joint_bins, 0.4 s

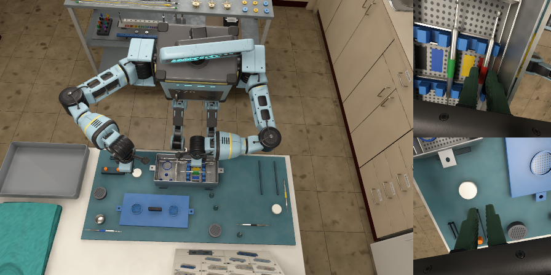R joints 117 53 -88 107 91 -92 -36, 491 -271 164, 1 0 -100, 100 0 1, 12. L joints 101 17 -91 106 79 -89 -2, 401 15 51, -6 -1 -100, -100 1 6, 12. Torso joints 419. Base. Camera 976 4 1358, -48 4 -88, -2 100 5

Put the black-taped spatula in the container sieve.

128 128 128 128 128 128 128 29 142 131 143 134 146 113 129 29 128 128 128 128
